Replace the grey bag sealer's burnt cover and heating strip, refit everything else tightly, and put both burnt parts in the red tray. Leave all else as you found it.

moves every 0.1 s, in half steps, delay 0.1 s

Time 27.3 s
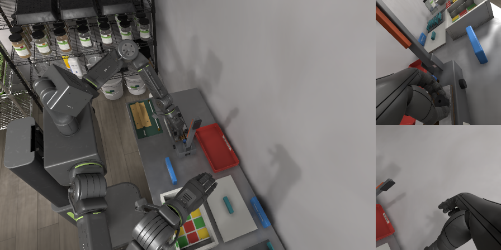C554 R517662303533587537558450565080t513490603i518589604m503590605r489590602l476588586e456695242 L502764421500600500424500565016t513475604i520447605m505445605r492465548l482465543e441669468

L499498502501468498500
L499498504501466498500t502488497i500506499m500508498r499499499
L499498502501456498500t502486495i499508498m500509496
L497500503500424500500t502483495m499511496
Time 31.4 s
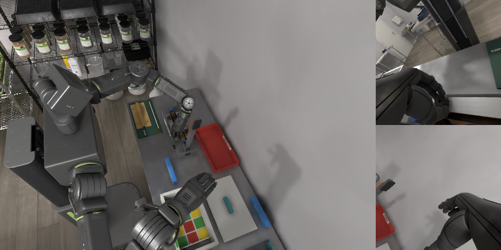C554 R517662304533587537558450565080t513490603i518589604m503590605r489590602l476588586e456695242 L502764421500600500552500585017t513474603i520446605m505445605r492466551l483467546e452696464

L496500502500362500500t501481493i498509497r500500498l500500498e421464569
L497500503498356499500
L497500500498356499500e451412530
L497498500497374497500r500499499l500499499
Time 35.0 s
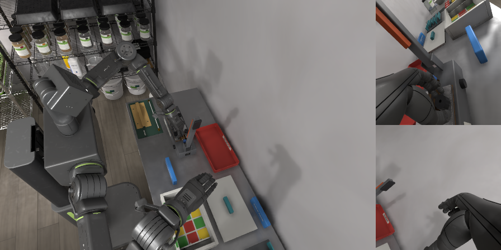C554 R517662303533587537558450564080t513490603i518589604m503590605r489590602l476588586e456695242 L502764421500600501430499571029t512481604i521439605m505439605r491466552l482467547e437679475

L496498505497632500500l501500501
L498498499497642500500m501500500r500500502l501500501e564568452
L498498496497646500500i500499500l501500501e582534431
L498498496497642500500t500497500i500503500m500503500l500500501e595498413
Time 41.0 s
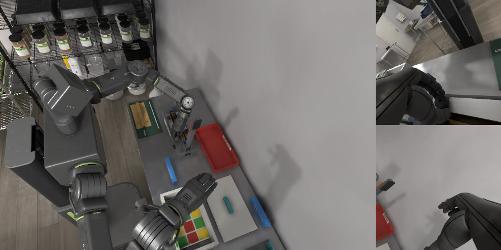C554 R517662303533587537558450564080t513490603i518589604m503590605r489590602l476588586e456695242 L502764421500600499553501585021t512477605i520444606m506444606r492466555l482467550e451697464

Lt501492497i499506498m500505498r500500499l500500499
Lt502484495i499509497m500508496r500500497l500500498
Lt502478492i498512496m499511495
Lt502480493m499511495l501500498
L497498500500482500500t501480493i498512496m499512495r500500498l501500498e494490508
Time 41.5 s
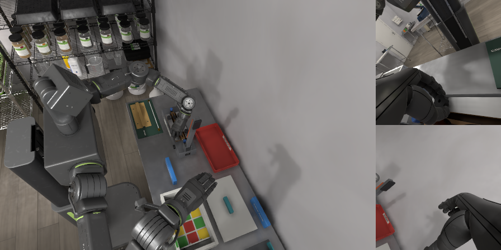C554 R517662304533587537558450565080t513490603i518589604m503590605r489590602l476588586e456695242 L502764421500600500554500584017t513475604i520446606m505445605r492466553l482467548e452697463

L497498500500440500500r500500498
L496498502500396500500r500500498l500500498
Re500500500 L497498503501366498500r499500498l500500498e421470572
L497498503500354497500e424448562
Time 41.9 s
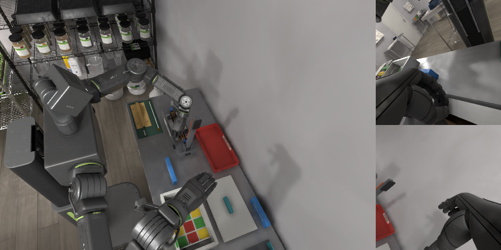C554 R517662304533587537558450565080t513490603i518589604m503590605r489590602l476588586e456695242 L502764421500600501530500595016t513475604i520447605m505446605r492466551l483467546e447695468

L499498502500352497500r500500498l500500498
L497498500497366497500e483386496
L497498500494402498500
L499498502496436499500
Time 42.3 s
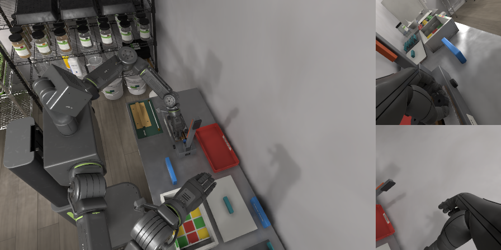C554 R516662303533587537558450565080t513490603i518589604m503590605r489590602l476588586e456695242 L502764421499600502450498587016t513475604i520447605m505446605r492466549l482467544e438683475

L497498503498458499500r500499499l500499499e522432458
L497498503500466500500e513458472
L496498502500470500500e500492497
L496500502500470500500
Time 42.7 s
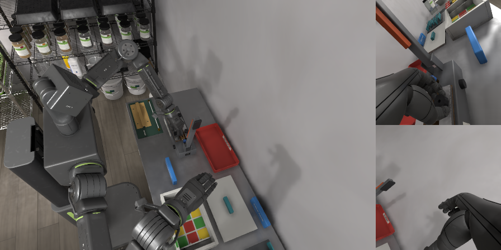C554 R517662303533587537558450565080t513490603i518589604m503590605r489590602l476588586e456695242 L502764421500600500425500566016t513475604i520447605m505446605r492466548l482466543e441669469

L497498503500468500500r499499500l500499500
L497498503500466500500
L497498503501462498500
L496500502501432498500e480580530
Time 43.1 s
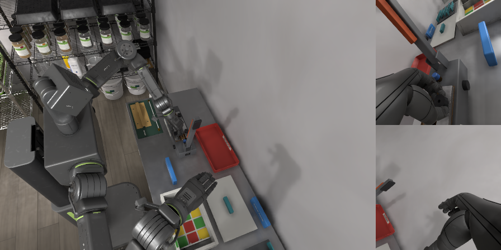C554 R517662304533587537558450565080t513490603i518589604m503590605r489590602l476588586e456695242 L502764421499600500414499552016t512475604i520447605m504445605r491465547l482465543e437676474

L497500503501396498500
L499498504500366500500e530576486
L499498504500354497500e566538453
L499498502501352498500e595484418
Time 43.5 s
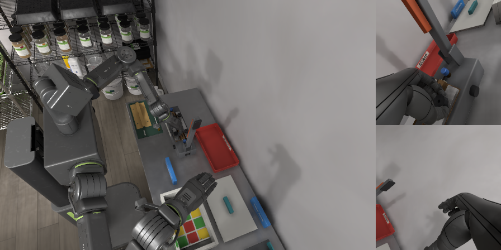C554 R516662304533587537558450565080t513490603i518589604m503590605r489590602l476588586e456695242 L502764421499600500400499504016t512475604i520447605m505445605r491465547l482465543e437688477

L497498500501360498500t501485495i498509497m500509497e604446396
L496498502501400498500t500495499i499503499m500503499e580438405
Lt500501500i500499500m500499500
Lt500501500i500499500m500499500e519470469
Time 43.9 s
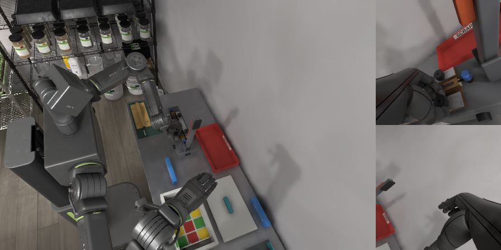C554 R517662304533587537558450565080t513490603i518589604m503590605r489590602l476588586e456695242 L502764421500600499427499432017t512475604i520446605m505445605r491465547l482465543e451683463

L496498505500504500500t500502500i500498500m500498500
L496498505500546500500t500502500i500498500m500498500
L496500502500592500500t500505500i500494500m500495500r500500501l500501501e449500557
L497500500500628500500t500506500m500496500r500501504l500500502e419526589
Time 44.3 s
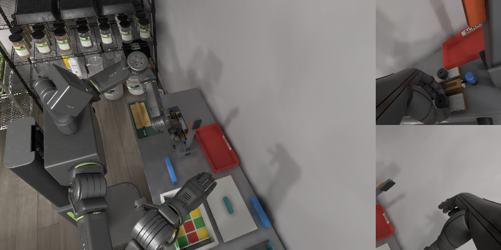C554 R516662304533587537558450565080t513490603i518589604m503590605r489590602l476588586e456695242 L502764421500600500428500431022t513478604i520444606m505443606r491465547l482465543e453679460

L496500502500642500500t500504500r500501503l500502504e406538596
L496498505500648500500i500499500r500501506l500501502e411534580
L495500503498644499500m501499500l501502503e436500548
L499498502497622497500l501501503
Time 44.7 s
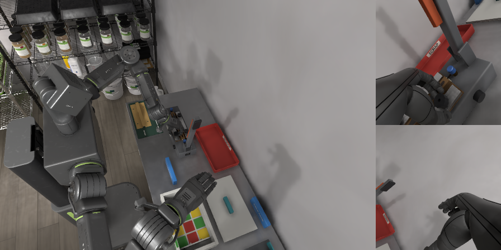C554 R516662304533587537558450565080t513490603i518589604m503590605r489590602l476588586e456695242 L501764421498600501400498500031t512483604i520439606m505440605r491466551l481467546e439683474

L500496500495592496500r500500502
L504494501497570497500e522448471
L503494503498558496500l500500501
L502498501500562497500e481568529
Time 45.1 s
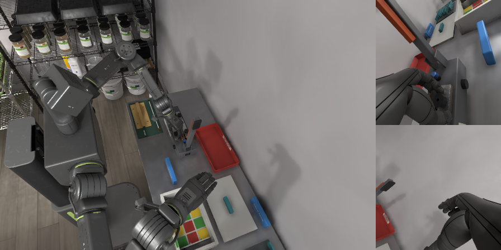C554 R517662304533587537558450565080t513490603i518589604m503590605r489590602l476588586e456695242 L501764421499600501418499558032t512483604i520439606m506439605r491466555l482468549e437676474

L499500502498582499500e476624537
L496500505499608502500
L496498505497630500500
L497498500497642500500e559568455
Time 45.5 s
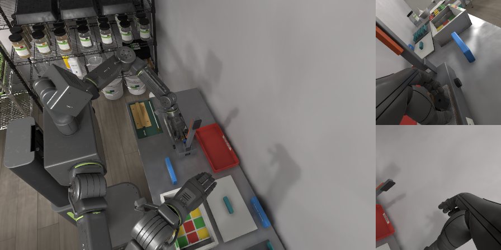C554 R516662304533587537558450565080t513490603i518589604m503590605r489590602l476588586e456695242 L502764421499600502450498587032t512483604i520439606m506439605r491466556l482468550e435690478

L498498496497646500500e581536432
L498498496497644500500t500498500i500503500m500502500e594498414
L498498499498610499500t500493500i500506500m500507500e579486425
Lt500489500i500506500m500510500
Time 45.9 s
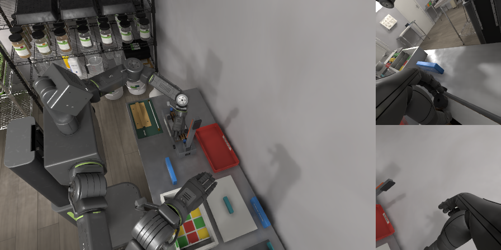C554 R517662304533587537558450565080t513490603i518589604m503590605r489590602l476588586e456695242 L502764421500600500530500595031t512483604i520440606m506439605r491466556l482468550e446699469

Lt500496500i500506500m500505500
Lt500499500m500500499
L497498503t501494498i499505498m499505497r500500499
Lt502485495i499508497m499509496r500500497l501499498
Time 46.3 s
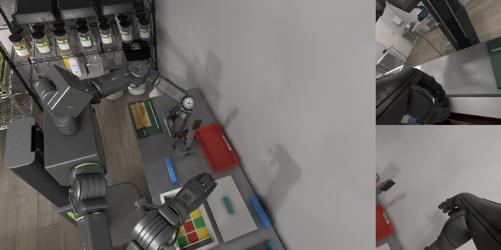C554 R516662303533587537558450565080t513490603i518589604m503590605r489590602l476588586e456695242 L502764421500600499554500584020t512477605i520445606m506444606r491466556l482468550e452696464

Lt502479492i498511496m499513495
Lt502482494i498510497m500511496
L496498502500482500500t501488496i498508497m500509497r500500498l500500498
L496498502500440500500t501487496r500500498e466490537
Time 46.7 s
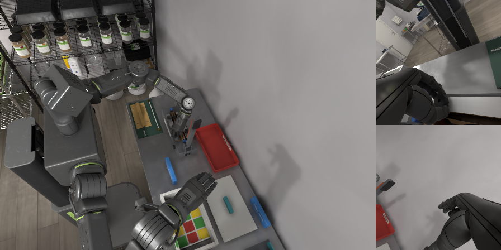C554 R517662304533587537558450565080t513490603i518589604m503590605r489590602l476588586e456695242 L502764421500600500554500584016t513474604i520446605m505445605r491466553l483467548e452696463

L496498502500396500500t501487496i499508498r500500498l500500498
Re501498498 L497498503500366500500r500500498l500500498e425466570
L497498503500354500500t501484494i499509497m500510496r500500498
L496498502498352499500t501482494i498510497m500511496r500500498l500499498e447416534
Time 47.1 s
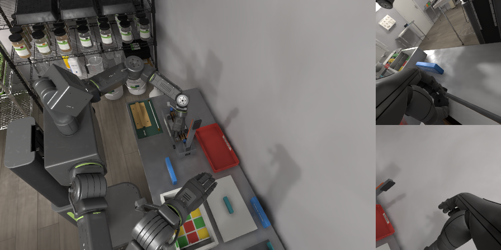C554 R516662304533587537558450565080t513490603i518589604m503590605r489590602l476588586e456695242 L502764421500600501511499599017t513475604i521446605m505445605r492466551l482467545e444694471

L497498500497366497500t501482493i497511496m500512495r500499498
L497496500497402497500
L497496500497436497500r500499499l500499499
L497498503498458499500e522430458
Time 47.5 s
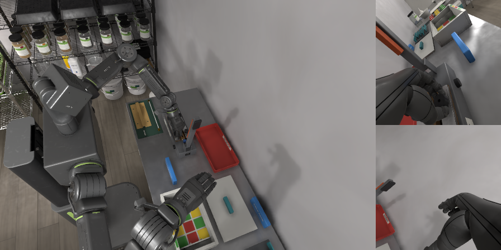C554 R516662304533587537558450565080t513490603i518589604m503590605r489590602l476588586e456695242 L502764421500600501438499578016t512475604i520446605m505445605r492465548l482466544e438678474

L497498503500466500500t502483494i499509497m500510496r500499499e512458473
L496498502499470502500t502482494e500492497
L496498499499470502500t502481494i498510497m500511496e484530525
L496498502500468500500r500499499
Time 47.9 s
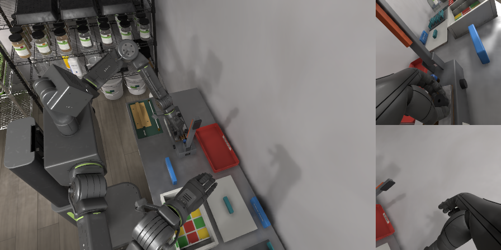C554 R517662303533587537558450564080t513490603i518589604m503590605r489590602l476588586e456695242 L502764421500600500422499563016t512475604i521446605m505445605r492465547l482465543e441669469

L496498502501468498500t502481493
L496498502501464498500
L497500500500436500500e477584533
L497498503500398500500
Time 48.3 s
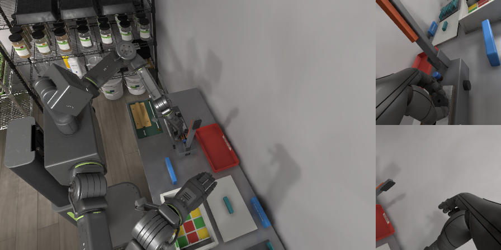C554 R516662304533587537558450565080t513490603i518589604m503590605r489590602l476588586e456695242 L502764421500600500412499548016t511474604i520446605m505445605r492464547l482465543e437677475

L497498503500368500500e522580495
L497498503500354497500t505482494m499513495e561538460
L499498502501352498500e594488420
L497498500501358498500t502485495i498509497m500510496e606446393
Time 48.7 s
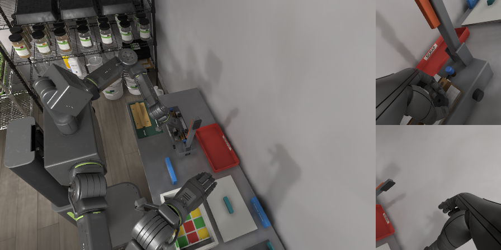C554 R516662304533587537558450565080t513490603i518589604m503590605r489590602l476588586e456695242 L502764421499600500401499485016t512474604i520446605m505445605r492464547l482465543e439690475

L497498500503396500500t500494498i499503499m501503499e584438404
L496496502503442500500t499500500i500499500m501499500e549452436
L496498502t500501500i500498500m500498500e521468466
L495498503500500500500t500501500i500498500m500498500e507476482
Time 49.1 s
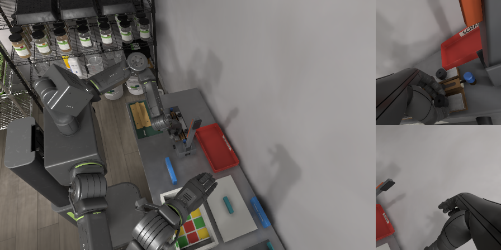C554 R517662303533587537558450565080t513490603i518589604m503590605r489590602l476588586e456695242 L502764421500600500431500428018t512476604i520445605m505444606r492464547l482465543e453682461

L497498503500542500500t500502500i500498500m500498500e484480513
L497500503500590500500t500505500i500495500m500496500r500500501l500500501e452496554
L496500502500628500500t500505500r500501504l500501503e414534598
L495500503500644500500t501504500r500501503e402540600
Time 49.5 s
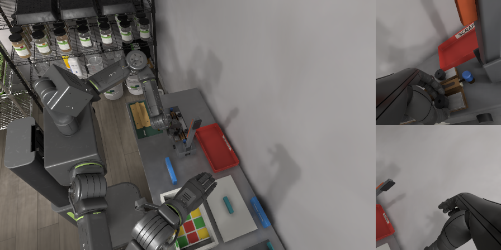C554 R517662303533587537558450565080t513490603i518589604m503590605r489590602l476588586e456695242 L502764421500600500419500441024t512478604i520442605m505441606r492464547l482465543e451678462

L495498506500648500500r500502505l501502504e410534581
L495500503498646499500m500499500r500500503l500500503e437496546
L499498502497624497500r500499503
L500496500495596496500m500498500r500500502l500500501e510444479
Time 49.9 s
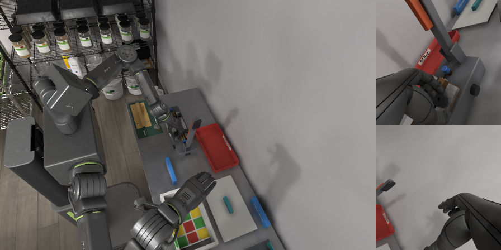C554 R516662304533587537558450565080t513490603i518589604m503590605r489590602l476588586e456695242 L501764421498600501402497521030t512482604i520439605m505440605r492466552l482467547e437683476

L504494501498570496500l500500501e518452476
L504494501498556496500r500502502l501501502
L503498503500554497500r500501501l500500501e485560524
L499500502500568500500l501501501e473612538
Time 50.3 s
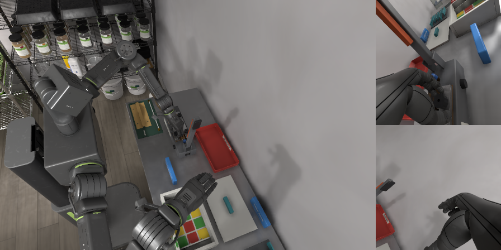C554 R517662303533587537558450564080t513490603i518589604m503590605r489590602l476588586e456695242 L502764421500600501424499564031t513482604i520439605m505438605r492466554l482467549e438675474

L496500505499596502500
L495500506499624502500m500501500
L496498502497642500500e554576462
L497496497496632499500t500497500i499505500m500504500e569538446
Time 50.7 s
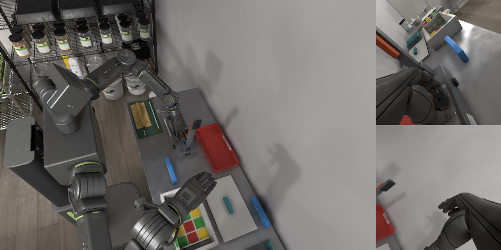C554 R516662304533587537558450565080t513490603i518589604m503590605r489590602l476588586e456695242 L502764422499600502463498593031t513482604i520439605m505438605r492466555l482467550e436694477

L498496496496588499500t500491500i499510500m500509500
Lt500498500i500501500m500501500
Lt501492499i500503499m500503499r500500499l500500499
Lt501487496i499506498m500505497r500500497l500500498
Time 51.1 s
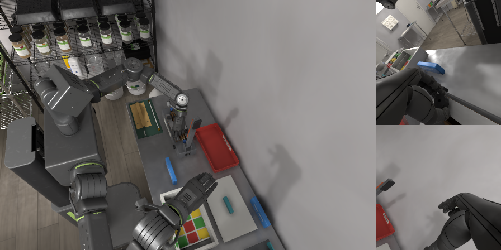C554 R517662303533587537558450565080t513490603i518589604m503590605r489590602l476588586e456695242 L502764421500600499521501598021t513477604i520444606m505444605r492466555l482467550e444699471

Lt502480493i499511497m500510496
Lm500510497l501500498
Lt502482494m500511497r500500498l501499498
L499498502501498498500i498509497r500500498
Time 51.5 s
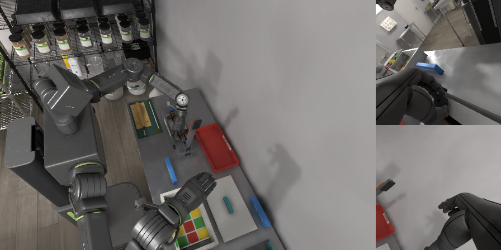C554 R516662304533587537558450565080t513490603i518589604m503590605r489590602l476588586e456695242 L502764421500600499521501598016t513474603i520446605m505444604r492466552l482467548e445699471

L499498502501462498500m499510496r500500498l500500498
L499500502501414498500r500500498l500500498e454474539
L497500503500378500500
L497500503500364500500r500499498l500499498
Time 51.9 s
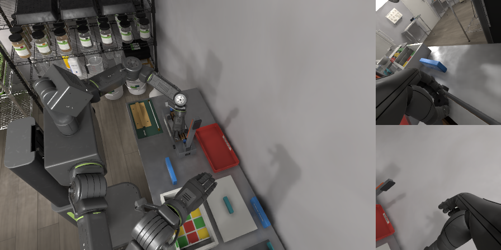C554 R516662304533587537558450565080t513490603i518589604m503590605r489590602l476588586e456695242 L502764421500600501504499600016t514474604i520446605m505445605r492466550l483467545e441697473

L499498502498376499500e475408511
L499498502497400497500
L497498500497422497500e512408476
L496500499497434500500t499482493r499499499l500499499e502458491
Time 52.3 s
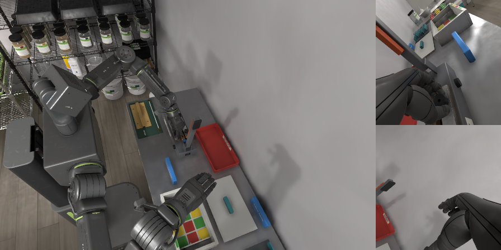C554 R516662303533587537558450565080t513490603i518589604m503590605r489590602l476588586e456695242 L502764421500600502437498578016t515474604i520446605m505445604r492466548l482466544e436684477

L496500499497434500500e484526515
L496500499500414500500
L497500503501384498500
L500498503501360496500
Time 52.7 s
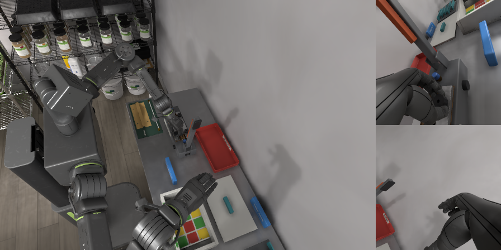C554 R517662304533587537558450565080t513490603i518589604m503590605r489590602l476588586e456695242 L501764421498600500412498547016t512474603i519446605m505444605r491465547l482465543e435683477

L500498503501348496500e557554464
L500498503500348497500e589506429
L499500502501352498500e609444399
L499492502501388498500e591422402
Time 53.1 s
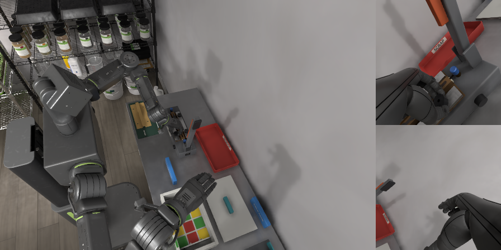C554 R516662303533587537558450565080t513490603i518589604m503590605r489590602l476588586e456695242 L502764421499600499406499467016t513474603i520446605m505444605r491465547l482465543e441693473

L497486503504434498500e554430433
L496484505e521458466
hold
L497496503500500500500
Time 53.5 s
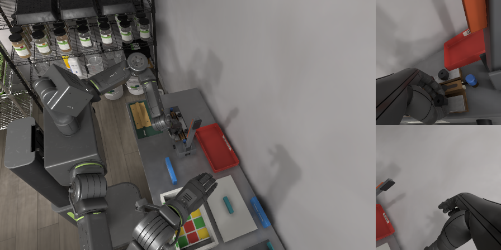C554 R517662303533587537558450564080t513490603i518589604m503590605r489590602l476588586e456695242 L502762421500600500433500426016t513474603i519446605m505444605r491465547l482465543e453682461

hold
hold
hold
hold
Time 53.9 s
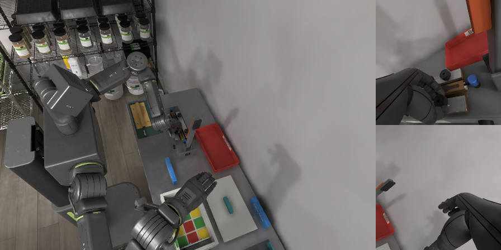C554 R516662304533587537558450565080t513490603i518589604m503590605r489590602l476588586e456695242 L502762421500600500433500426016t513474603i519446605m505444605r491465547l482465543e453681461

L480482496500524500500e489460501
L459472489500552500500e469444518
L427478478500586500500e446456546
L404504468499608502500e428506573
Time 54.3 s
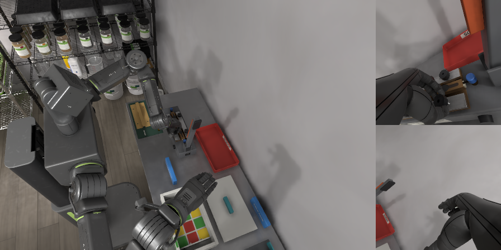C554 R517662304533587537558450565080t513490603i518589604m503590605r489590602l476588586e456695242 L500760420500600500425500434016t513474603i519446605m505444605r491465547l482465543e451676461

L402538467499622502500e413568594
L417566471499624502500e404608597
L448588484498612499500e413622578
L473598495498590499500e433612548
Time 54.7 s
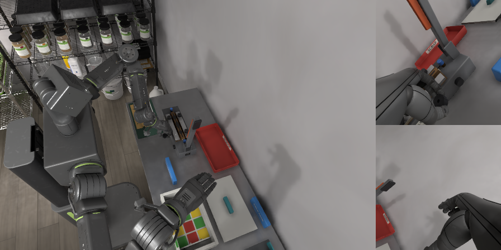C554 R516662304533587537558450565080t513490603i518589604m503590605r489590602l476588586e456695242 L485764415499600501400499493016t513474603i519446605m505444605r491465547l482465543e438682475

L489592501498558499500e463586521
L496574502e485564506
L497546500
L499522502t500487496i499507498m500508497r500499500
